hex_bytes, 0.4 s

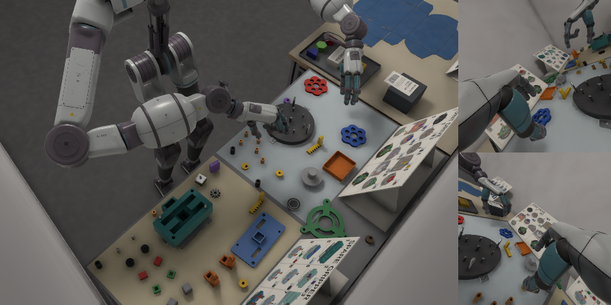R 179 1228 904, 37 93 -4, 92 -37 -10, 50, tips 22 8 153, 22 103 155, 8 55 93. L 471 1279 1120, -1 88 -48, 1 48 88, 78, tips 22 -8 153, 30 -107 155, 6 -107 154. Base. Camera 2249, 2 83 56, 100 -3 0

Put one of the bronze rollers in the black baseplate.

92473383690B8137DAC547FF89480080C7698018008008008008008008008008009B77FF7678017FF8B78008018BA801800800800
